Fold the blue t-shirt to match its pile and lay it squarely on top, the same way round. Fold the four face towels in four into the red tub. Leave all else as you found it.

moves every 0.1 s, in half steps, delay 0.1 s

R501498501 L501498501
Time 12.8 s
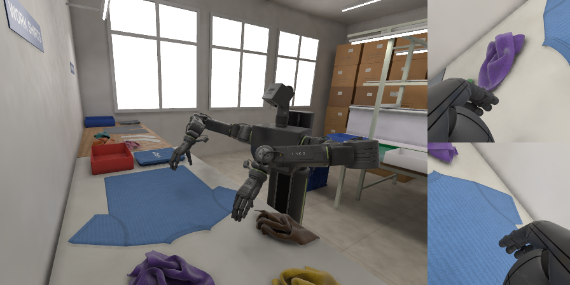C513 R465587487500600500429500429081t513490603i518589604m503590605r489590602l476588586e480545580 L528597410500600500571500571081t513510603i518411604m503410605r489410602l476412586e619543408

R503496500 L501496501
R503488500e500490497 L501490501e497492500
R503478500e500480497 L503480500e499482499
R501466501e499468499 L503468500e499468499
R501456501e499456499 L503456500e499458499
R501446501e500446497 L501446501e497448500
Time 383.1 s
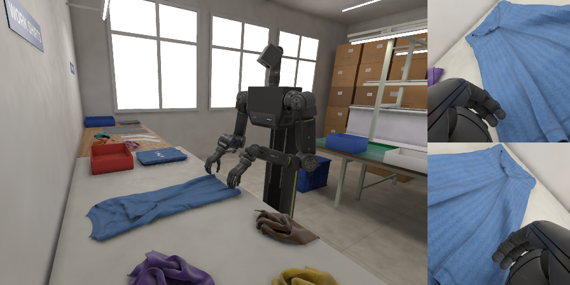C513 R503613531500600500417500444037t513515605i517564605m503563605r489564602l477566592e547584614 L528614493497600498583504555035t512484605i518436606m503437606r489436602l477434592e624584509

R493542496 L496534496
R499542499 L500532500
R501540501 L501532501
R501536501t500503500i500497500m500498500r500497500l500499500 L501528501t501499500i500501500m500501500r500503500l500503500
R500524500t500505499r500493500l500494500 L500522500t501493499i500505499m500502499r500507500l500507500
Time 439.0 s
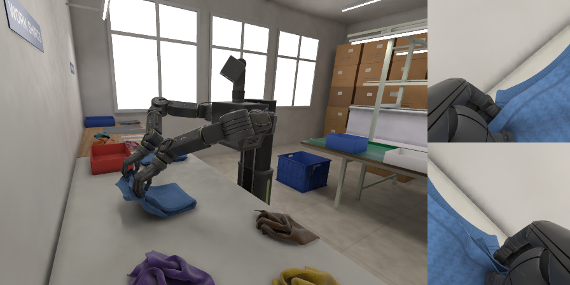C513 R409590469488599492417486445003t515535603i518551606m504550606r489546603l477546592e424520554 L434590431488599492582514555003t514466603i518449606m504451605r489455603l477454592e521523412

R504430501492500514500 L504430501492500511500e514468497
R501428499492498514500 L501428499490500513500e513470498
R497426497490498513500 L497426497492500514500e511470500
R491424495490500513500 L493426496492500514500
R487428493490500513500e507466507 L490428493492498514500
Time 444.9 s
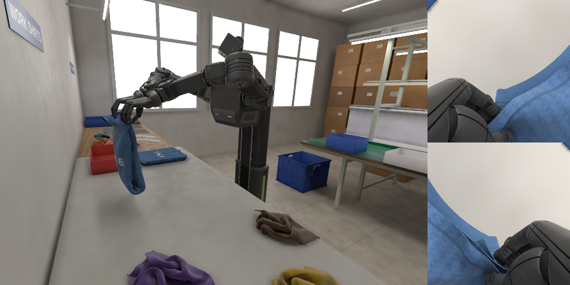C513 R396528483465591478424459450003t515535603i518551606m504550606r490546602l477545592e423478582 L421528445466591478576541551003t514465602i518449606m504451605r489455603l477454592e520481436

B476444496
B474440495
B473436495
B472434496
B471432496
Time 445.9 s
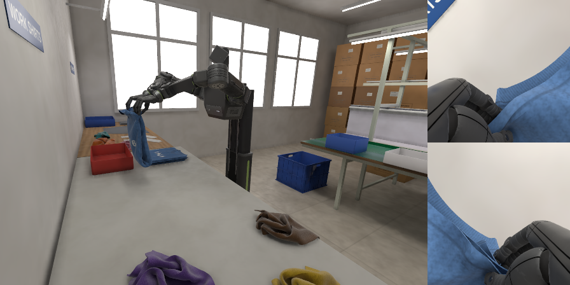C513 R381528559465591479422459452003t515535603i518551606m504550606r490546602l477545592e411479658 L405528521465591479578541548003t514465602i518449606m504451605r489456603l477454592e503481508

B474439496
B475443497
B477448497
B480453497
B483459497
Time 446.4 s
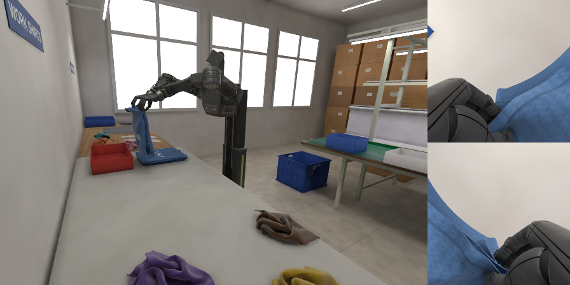C513 R375528597465591479422459453003t515535603i518551606m504550606r490546602l477545592e407479690 L398528558465591479578541547003t514465602i518449606m504451605r489456603l477454592e497481540

B485465497
B488472498
B491479499
B494486499
B497493499
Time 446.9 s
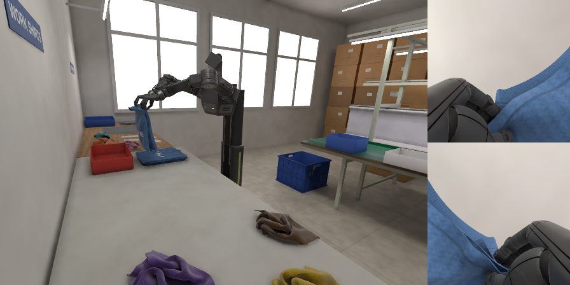C513 R372528612464591479421459454003t515535603i518551606m504550606r490546602l477545592e405479706 L395528573465591480579541546003t515465602i518449606m504451605r489456603l477454592e494481555

hold
hold
hold
hold
hold
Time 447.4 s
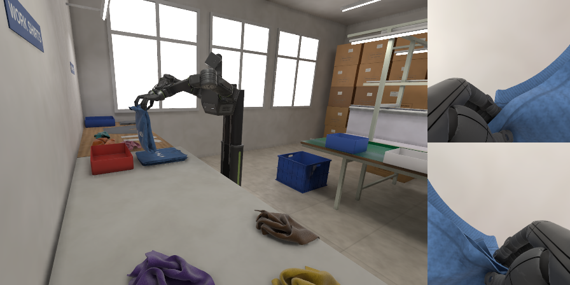C513 R372528612464591480421459454003t515535603i518551606m504550606r490546602l477545592e405479706 L395528573465591480579540547003t515465602i518449606m504451605r489456603l477454592e494481555

hold
hold
hold
hold
hold
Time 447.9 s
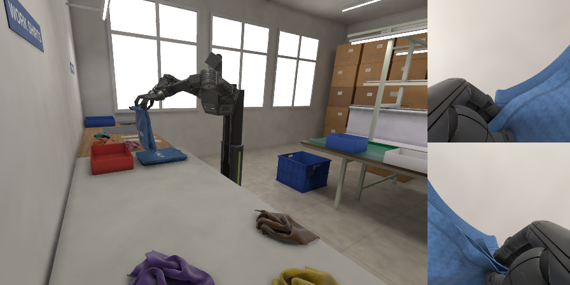C513 R372528612464591479421459454003t515535603i518551606m504550606r490546602l477545592e405479706 L395528573465591480579541546003t515465602i518449606m504451605r489456603l477454592e494481555

hold
hold
hold
hold
R472498503499500501500 L472498503499500501500
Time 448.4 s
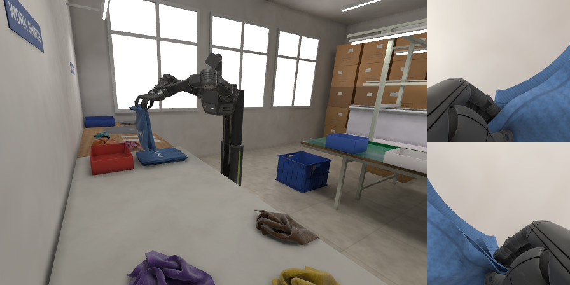C513 R372528612464591479421459454003t515535603i518551606m504550606r490546602l477545592e405479706 L395528573465591480579541546003t515465602i518449606m504451605r489456603l477454592e494481555

R442498505 L441498504
R418498507499500504500 L417498506497500503500
R410500508 L410500508497500506500
R412498508497500506500e496514493 L412498508e435516548
R418496507496502504500e497512489 L417496506497502506500e437516551
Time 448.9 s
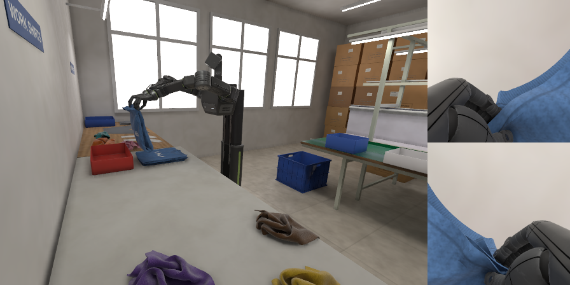C513 R356528613463590479422457454003t515535603i518551606m504550606r490546602l477545592e404482707 L378528574463591479578542546003t515465602i518449606m504451605r489456603l477454592e483484562

R425496506496502507500 L424496504497502506500e437516554
R429496504 L428496506496502507500
R432498504497500506500 L432496504
R436498506497500506500 L435498504497500506500
R442498505 L441498504497500506500
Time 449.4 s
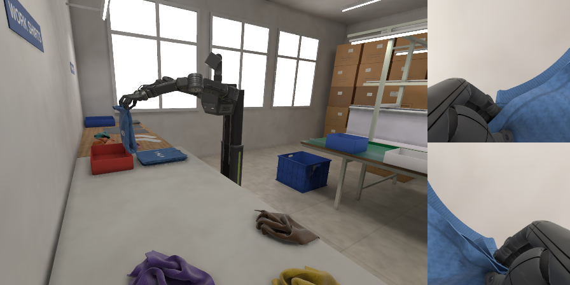C513 R341528614460589477423454455003t515535603i518551606m504550606r490546602l477545592e403484705 L363528575461589477577545545003t515465602i518449606m504451605r489456603l477454592e472487572

R449496504497500506500 L446498504497500506500
R456496502496502504500 L455498504496500507500
R463496504496502504500 L462496502
R470498502497502506500 L470498502497502506500
R476498502497500506500 L476496502497502506500
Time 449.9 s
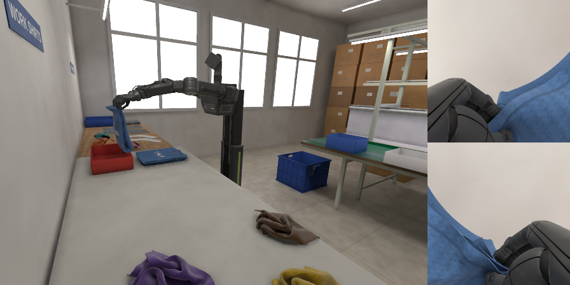C513 R332528614458587476424451457003t515535603i518551606m504550606r490546602l477545592e403487702 L354528575458587476576548544003t515465602i518449606m504451605r489456603l477454592e466492581

R483498503497500506500 L484498502497502506500
R490500502 L490500502497500506500
R496506502 L497508500
R501518501e500512492 L503518500
R504536498e498520487 L506536500
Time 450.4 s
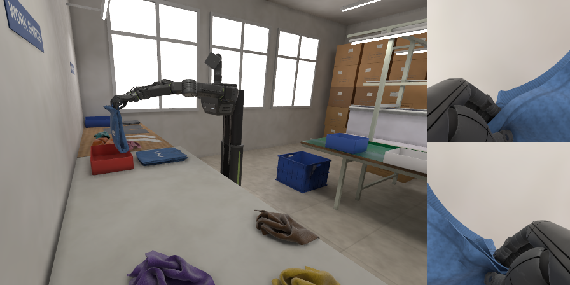C513 R329529615456586475425449457003t515535603i518551606m504550606r490546602l477545592e403489701 L351529575455586475575551543003t515465602i518449606m504451605r489456603l477454592e464494584

R506552500e497530489 L506552500
R504564498e497538486 L506566500
R503570500 L504570501
R504564501 L506564500
R506554503 L506554500
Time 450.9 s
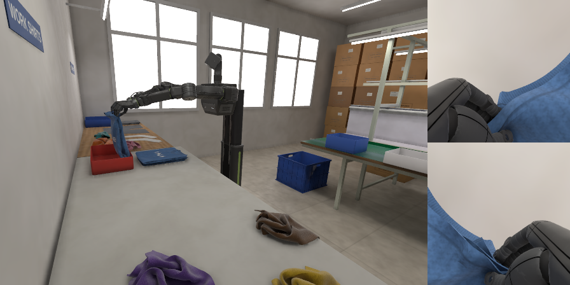C513 R329543615456586475425449457003t515535603i518551606m504550606r490546602l477545592e402496700 L351543575455586475575551542003t515465602i518449606m504451605r489456603l477454592e463501585

R510538504 L511538503
R516526507501500499500e497518497 L516528507500500497500e499510501
R526518511e499504507 L527516512501500496500e505496489
R536512518503500497500e498498517 L537512516e509486479
R546510524501500496500 L547508523504500496500e518488467
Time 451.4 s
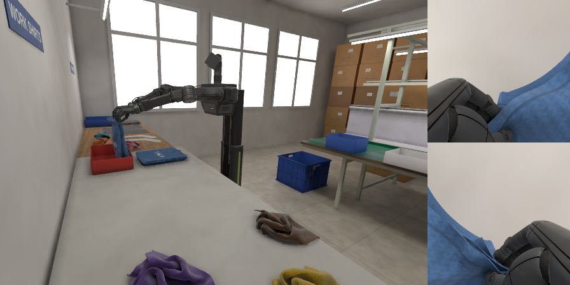C513 R332548616456586475425450457003t515535603i518551606m504550606r490546602l477545592e402499702 L354548577457587475575550543003t515465602i518449606m504451605r489456603l477454592e464502583

R553510529503500494500 L554510527e520488464
R557508530 L560508530503500494500e523484464
R560508530504500496500 L560508530503500494500
R560510530504500496500 L560510530503500494500
R557512530 L557512530
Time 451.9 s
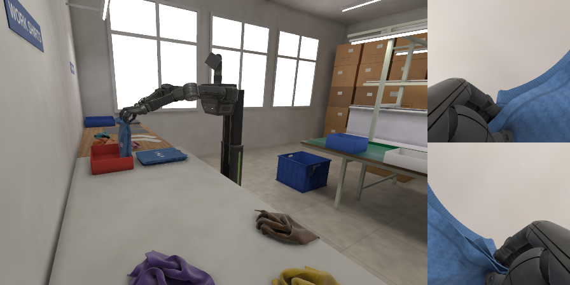C513 R343550622459588477423453456003t515535603i518551606m504550606r490546602l477545592e401498711 L365550583459588477577547544003t515465602i518449606m504451605r489456603l477454592e468499575

R553514529503500494500 L554514527504500496500
R550516526e502500527 L550516526
R549516524501500496500e502498521 L549516524503500494500
R549518524503500497500 L549518524
R549520524503500497500 L549520524501500496500e510496490
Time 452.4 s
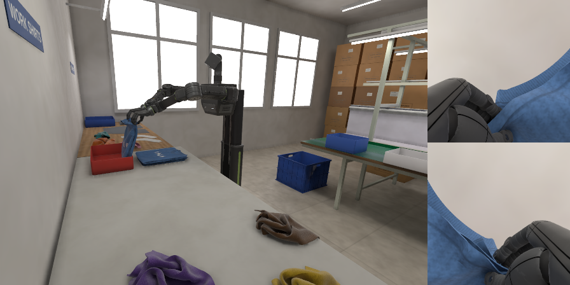C513 R354554628462590478422456456003t515535603i518551606m504550606r490546602l477545592e402498718 L376554589462590478578544544003t515465602i518449606m504451605r489456603l477454592e472499571

R549522524504500496500 L549522524501500496500
R549524524 L549524524501500496500
R549524524501500496500 L549524524503500494500
R549526524501500496500e502508516 L549526524
R547526523501500496500 L547526523503500497500
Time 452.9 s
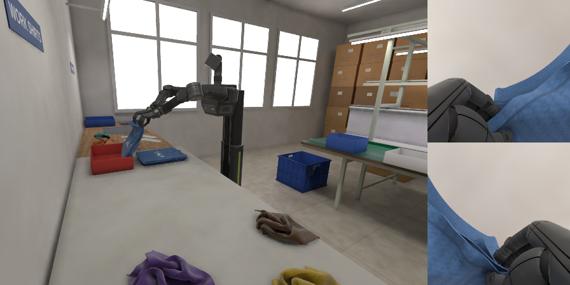C513 R362559633464591479421458455003t515535603i518551606m504550606r490546602l477545592e402500723 L384559593464591479579541545003t515465602i518449606m504451605r489456603l477454592e474499568

R547526523503500497500 L546528522503500497500
R544530523504500496500 L546530522503500497500
R544530523 L544530523503500494500
R543532522501500496500 L544532523
R543534522501500496500 L542532523501500496500
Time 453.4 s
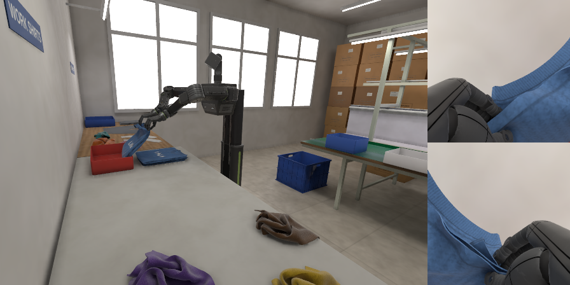C513 R371566638466592481420461455003t515535603i518551606m504550606r490546602l477545592e403503726 L394566598467592481580538546003t515465602i518449606m504451605r489456603l477454592e475502567

R539532520501500496500 L540532522503500497500
R530522515e501510501 L530524515e497512503
R517512508e500502497
hold
hold
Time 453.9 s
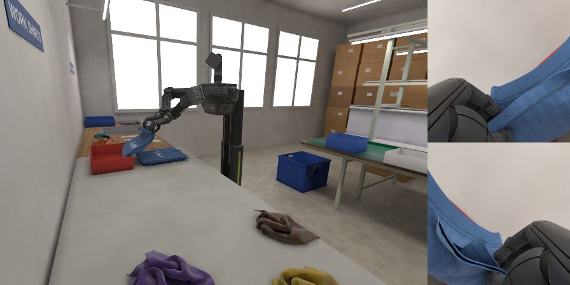C513 R376570640468593481419463454003t515535603i518551606m504550606r490546602l477545592e403505727 L398570601468593482581537546003t515465602i518449606m504451605r489456603l477454592e475504567

hold
hold
hold
hold
R504496498 L504496498
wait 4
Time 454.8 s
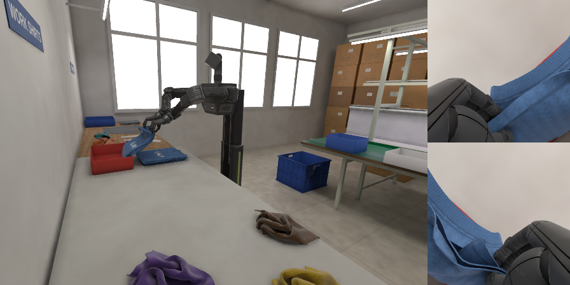C513 R376570640468593481419463454003t515535603i518551606m504550606r490546602l477545592e403505727 L398570601468593482581537546003t515465602i518449606m504451605r489456603l477454592e475504567

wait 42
R516510507 L516512507
R527524515501500499500 L526524514501500499500
R536534520503500497500 L537536519
R539538520 L539540520501500496500
R539540520503500497500 L539540520501500496500
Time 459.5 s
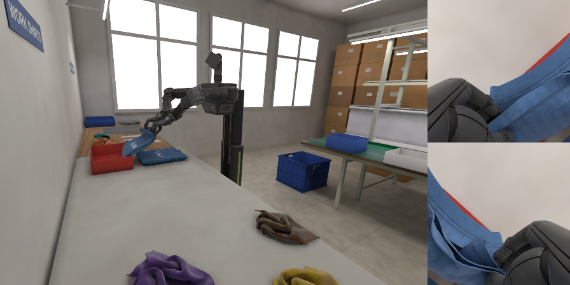C513 R379574642468593482419464454003t515535603i518551606m504550606r490546602l477545592e404507728 L402574603468593483581536546003t515465602i518449606m504451605r489456603l477454592e475507567

R537540519503500497500 L537542519501500496500
R537542519501500496500e501520499 L537540519e497524506
R534540516 L536542518503500497500e496522507
R533542518501500496500 L533540518e497522506
R531540516 L531542516501500496500
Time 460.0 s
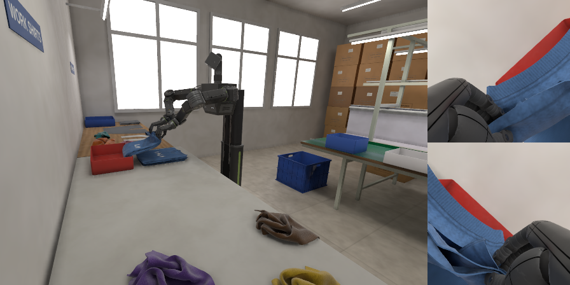C513 R386583646470594483418466454003t515535603i518551606m504550606r490546602l477545592e404512729 L409583607471594484582534546003t515465602i518449606m504451605r489455603l477454592e475513568

R531542516503500497500 L531542516
R531542516 L531542516501500496500e496522510
R531542516503500497500 L533542518e486512520
R533542518 L533542518503500497500e479498524
R536542518501500496500e511540508 L533542518e474492530
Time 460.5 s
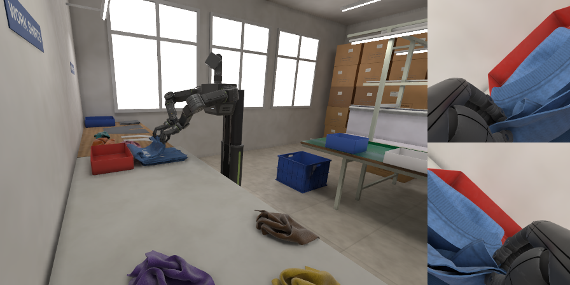C513 R392591649472595485418468453003t515535603i518551606m504550606r490546602l477545592e405517729 L415591610473595484583531547003t515465602i518449606m504451605r489456603l477454592e473516571

R536542518 L534542516503500497500e472492535
R536542520503500497500 L536542518501500496500e472490535
R536542520503500497500 L537542519501500496500e473494537
R539542520503500497500e513536507 L539542520501500496500e471496544
R537540519501500496500e517540514 L537538519503500497500e473496543
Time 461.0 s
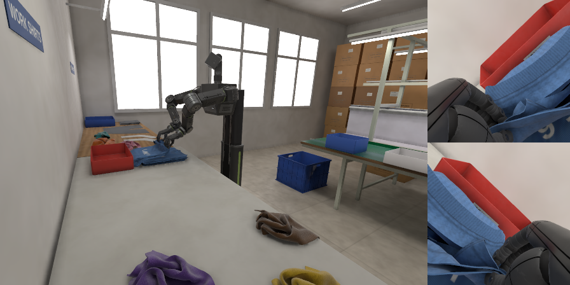C513 R399600653475596486417471453003t515535603i518551606m504550606r490546602l477545592e407525730 L422601614475596486583529547003t515466602i518449605m504451605r489456603l477454592e468515578

R529528514e516532512 L527526512e479496533
L516514507
R509504503
hold
hold
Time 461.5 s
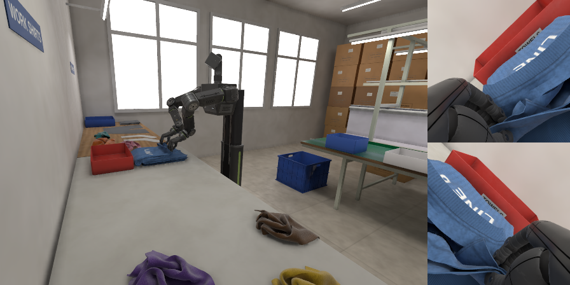C513 R403605656476596486416472452003t515535603i518551605m504550606r490546602l477545592e409529732 L425605616476596487584528547003t515466602i518450605m504451605r489455603l477454592e465515582

hold
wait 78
R509500503 L510500504501500499500e496496507
R516502507501500499500 L517502508e492490511
R520504511503500497500 L523502511501500496500e489490517
R521504512 L523504511501500496500e490492516
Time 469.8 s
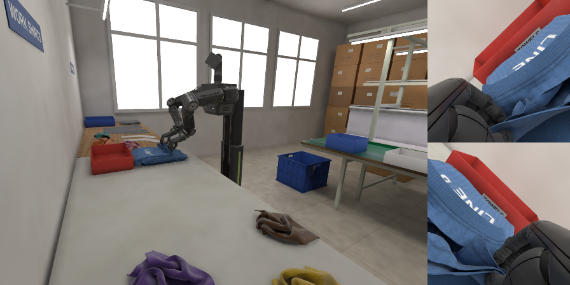C513 R405605656477596487416473452003t515535603i518551605m504550606r490546602l477545592e410529733 L427605617477596487584527547003t515466602i518450605m504451605r489455603l477454592e464514584

R521504512503500497500 L523504511501500496500e492494514
R521504509503500497500r500498500 L520506508501500496500e493496513
R520506508503500494500 L520508508503500494500
R520508508503500494500 L519508510503500494500
R517510508503500494500 L517510508503500494500
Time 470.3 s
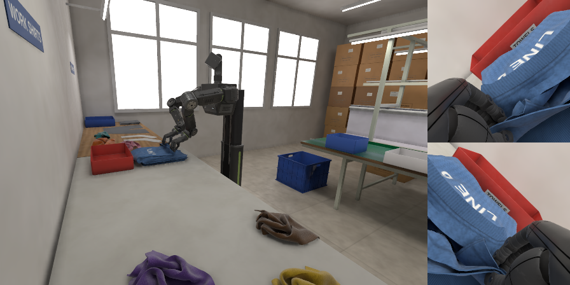C513 R408607658479597488416476452003t515535603i518551605m504550606r489545603l477545592e410529733 L430607619480597488585524548003t515466603i518450605m504451605r489455603l477454592e463513586

R516512507504500496500 L516510507504500496500e507516493
R511508505 L513508504e507516493
R509504503 L509504503e506512494
Le503506497
hold
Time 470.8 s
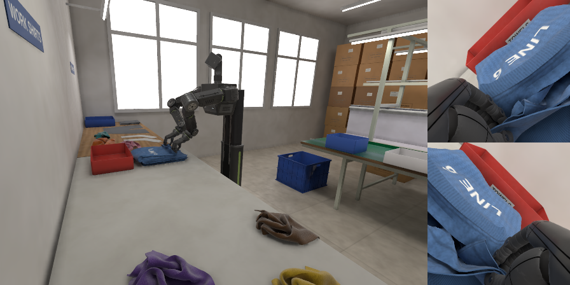C513 R410608660481598490415479451003t515535603i518551605m504550606r489546603l477545592e411530733 L433609620482598490585521548003t515466603i518450605m504451605r489455603l477454592e464516585

hold
hold
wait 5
R504500498503500494500i499488496 L503500500503500494500t500485494i499512496
R506500500505500489500t500511496i499491497m500495498r500500499l500502500 L506500500505500489500t500490496i499509497m500504498r500499499l500498500e510500481
R507500501510502484500t499499500i499498499m500500499r500506499l500506500 L507500501510500484500t499501500i500501499m500498499r500494499l500495500
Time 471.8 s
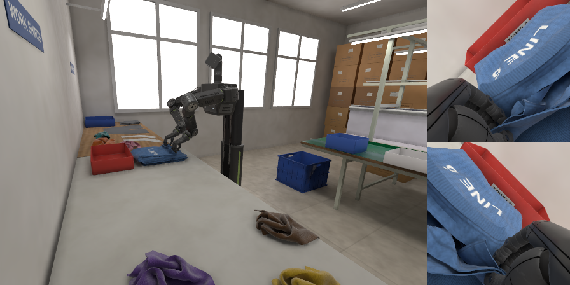C513 R410609660484598491415481451004t514534603i518550605m503550606r489546603l477546592e410530733 L433609620484598491586518548004t514467603i517450605m504451605r489455603l477454592e464515584

R510500504511500480500t498494501i500501500m500501499l500506500 L511500503510500481500t498506501i500499500m500497500r500493499l500494500e518502467
R513498504512496479500t498487501i500507500m500507499r500511500l500509500 L513500507511504480500t498513501i500492500m500492500r500488500l500491500e522504463
R517498505512492479500t498492501i500503501m500502500r500505500l500505500 L516500510512508479500t498508501i500497500m500497500r500495500l500494500e527512460
R524496507514488480500t499490500i500507500m500507500r501509500l500508500 L519498512512512479500t499510501i500492500m500492500r500492500l500491500e529510458
R528496508514484480500t500498500i500502500m500503500r501505500l500504500 L523496516512516479500t500502500i500498500m500495500r500498500l500496500e529512461
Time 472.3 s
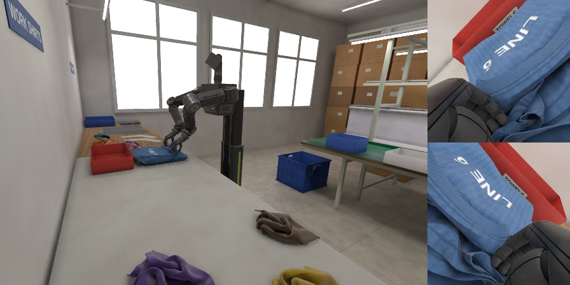C513 R413609661498600499415498448020t512523605i517555606m503555605r489556602l477556592e409526733 L435609622498600499589502546021t512478604i518444605m503444605r489445602l477444592e468517577

R537498511512482481500t500494500i500507500m500508500r501510499l500508500 L530498523511518480500t500506500i500493500m500492500r500492500l500492500e526518470
R543498513511482483500t500499500i500502500m500501500r500501500l500503500 L536498529510518481500t501501500i500499500m500499500r500498500l500497500e526522473
R551498516510482487500t500494500i500506500m500505500r499504500l500507500 L542500532505518486500t500505500i500495500m500497500r500494500l500494500e525532480
R556500520507482493500 L547500534504518490500e524536484
R560502521504484496500 L549502536503518494500t500503500
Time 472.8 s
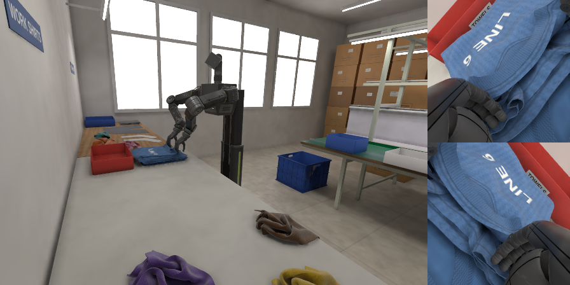C513 R423609664508599507423511437035t512516605i518563606m503563605r489564602l476565592e409523734 L444609629511599504594488533035t512484604i518437606m503437605r489436602l477435592e474522572

R560504524501486499500r500501500 L552504536501514499500
R559506526501488499500e516522524 L552506536500512500500
R557506527e518524525 L553506534500508500500
R550504526 L549504530
R547500523500498500500 L547500526
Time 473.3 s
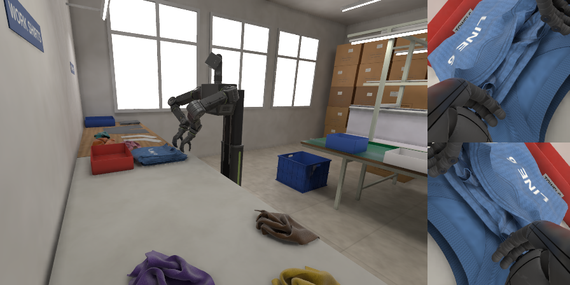C513 R433610669509599509428512432036t512515605i518564606m503564605r489564602l476566592e411528738 L453610635512599503596488527036t512485605i518436606m503437605r489436602l477435592e474527574

R539490520 L540490519e497508509
R533476518 L536476515e485484510
R520454519499500501500 L527454507500500503500e465442516
R510438518497500503500 L521438498e457412519
R503448514 L514448494e465422519
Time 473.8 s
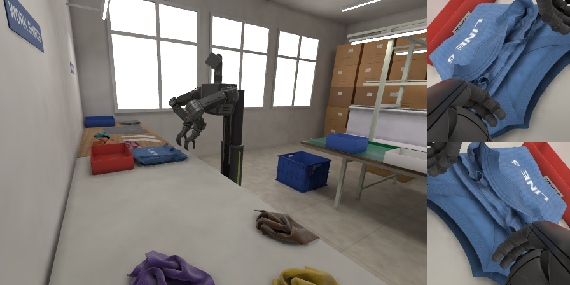C513 R439602674508599508428511432036t512515605i518564606m503564605r489564602l476566592e413526743 L459602638511599503596489527036t512485605i518436606m503437605r489436602l477435592e470522576

R502468507 L508468494499500501500e480452512
hold
hold
hold
hold
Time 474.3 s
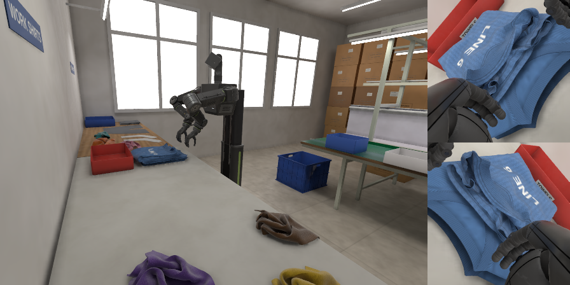C513 R439600674507599507428510432036t512515605i518564606m503564605r489564602l476566592e414524745 L460600637510599503596489527036t512485605i518436606m503437605r489436602l477435592e468516578

hold
hold
R503500500 L503500500
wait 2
R488494489500498500500 L484494493500502500500
R473488477l500499500 L467488485r500501500
R460482467499496501500 L453482480500504503500
R454482464499496501500t500501500i500499500m500499500r500499500 L449482476i500501500
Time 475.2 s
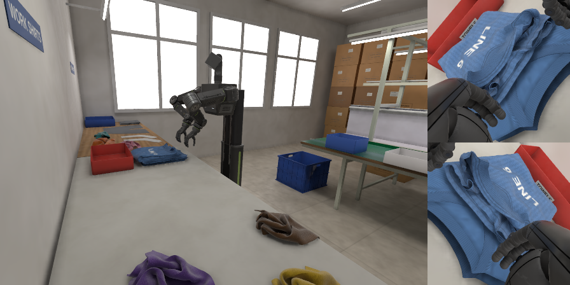C513 R436599672507599507428510431036t512515605i518564606m503564605r489564602l476566592e413523744 L457599636510599503596489526036t512485605i518436606m503437605r489436602l477435592e468513576

R454482464499496501500 L449484476500504503500
R455484466e484476482 L449484476e518486473
R455484466499496501500 L449486476499504501500e525500466
R455488466 L449488476t500499500m500501500l500501500e528510465
R454490464499496501500 L449492473500504503500
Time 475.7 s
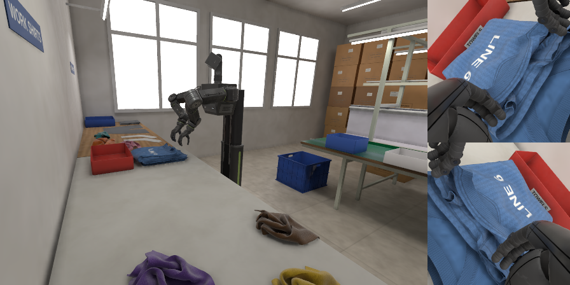C513 R426596665507600507430510429035t512516605i518563606m503563605r489563602l476565592e410519741 L446596631509600502597490524036t512485605i518437606m503437605r489437602l477435592e472511571

R453492466499496501500 L449494473
R451496464499496501500 L449496473501504501500
R451498464 L446498473501504501500
R451500464500496500500 L443498473
R448500464500496500500 L443500473499504501500e496482502
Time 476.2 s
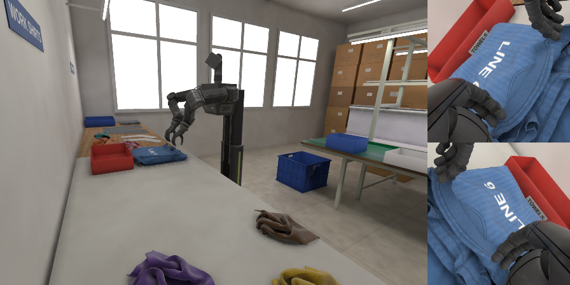C513 R416595658506600507432509427035t512516605i518563606m503563605r489563602l476565592e408516737 L434595626509600502597491521034t512484605i518437606m503438605r489437602l476435592e474509568

R447500463 L443500470499504501500
R447502463499496501500t500501500i500499500r500499500l500499500e485484466 L444502471499504501500t500499500i500501500r500501500
R447502463499496501500m500499500e487488465 L444504471500504500500
R448502464e487486465 L444504471500504500500
R451502464500496500500 L446504473501504501500
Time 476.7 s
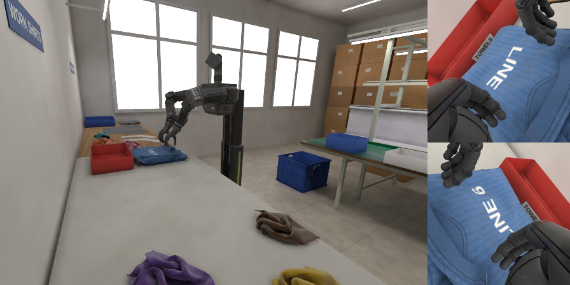C513 R405596651506600507434509425033t512516605i517562606m503562605r490563602l476564592e405514730 L422596620509600502598491518033t513483605i518438606m503438605r489437602l476435592e473507569

R454504467500496500500 L449504473500504503500m500501500l500501500
R455506468500496503500 L451506476500504503500e496516507
R457508470500496503500 L454508478499504501500e500522503
R461518471497496503500 L457518478500504503500e504540501
R464528471497496503500 L460528481499504504500e503548506
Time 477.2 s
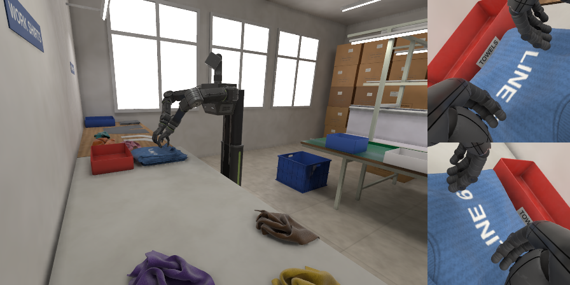C513 R395598644505600507436509423033t512517605i517562606m503562605r490562602l476564592e403513723 L411598615509600501598491515033t513483605i518438606m503438605r489437602l476436592e472510570

R470534477496496504500 L464536482500504506500e504552507
R478536482496496504500 L474538489499504507500e509556505
R500530497497498503500 L499532499500502503500
R524522509500500500500 L524522512500500500500
R549514524503500497500 L547514526500500497500
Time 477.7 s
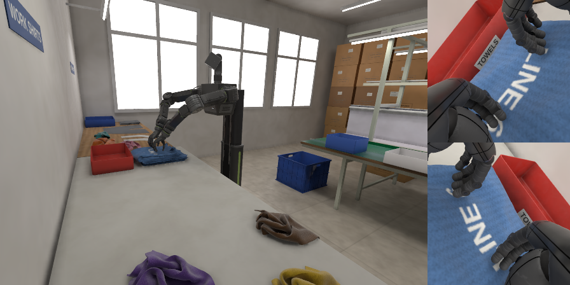C513 R390604640504600505438506422033t512517605i517562606m503562605r490562602l476564592e403518720 L406605613507600501599493513033t513483605i518438606m503438605r489437602l476436592e474519571

R563510533 L563508535501500496500
R566506535506500497500 L567506537501500496500
R563506535 L562506534501500496500e507508496
R559504531504500496500 L559506531501500496500e503502497
R556506531 L554506530500500494500e501502499
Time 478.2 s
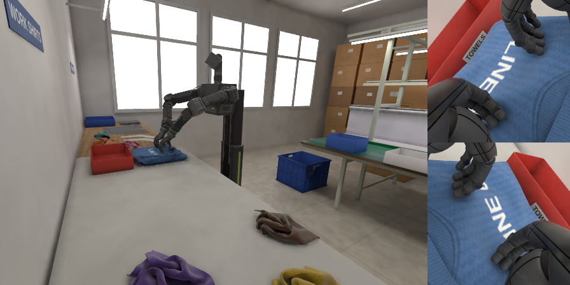C513 R403607647506600508438510422033t512517605i517562606m503562605r490562602l476564592e405520726 L418607620509600502599491513033t513483605i518438606m503438605r489437602l476436592e476522569

R554504530503500497500 L554504530
R554504530504500498500e505504515 L554504530500500494500
R556504529e506508511 L557504530
R556504529503500497500e506506514 L556504529
R556506529e507510515 L556506529
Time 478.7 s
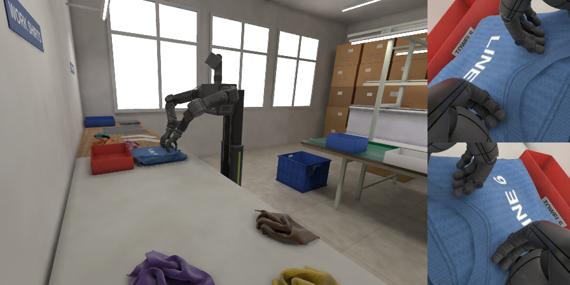C513 R414608653507599510438512422033t512517605i517562606m503562605r490562602l476564592e407522730 L429608626512599501598488513033t513483605i518438606m503438605r489437602l476436592e477524569

R556506531503500497500 L554506530500500497500
R556508531 L556506531
R554506530 L554506530
R554508530 L554506530501500499500
R556508529 L557508530501498499500e503520508
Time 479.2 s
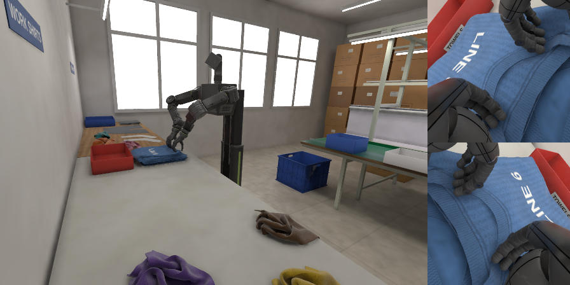C513 R423609659508599511438513422033t512517605i517562606m503562605r490562602l476564592e409525734 L439609632513599501598487513033t513483605i518438606m503438605r489437602l476436592e478528570

R557508530500502500500 L557508530e500520511
R557506530 L557508530e493512516
R556506531 L556506529500498500500e493514516
R553504531501504499500 L556502529500498500500e495514514
R550494534501506499500 L556494526500494500500
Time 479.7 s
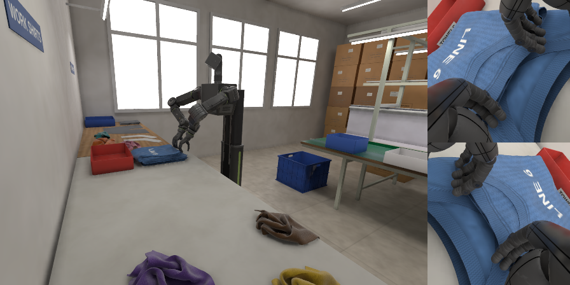C513 R434611665508599510438513423033t512517605i517562606m503562605r490562602l476564592e412529737 L450611638513599502598486514033t513483605i518438606m503438605r489437602l476436592e477531572

R545482534500508500500 L553484520500492500500
R530470529499510501500 L543472508500490500500e490490504
R513462524497510503500 L528462497500490503500e469452509
R498454520497510503500 L517452486499490504500e451416514
R490450519496508504500 L512448481499492504500e449402518
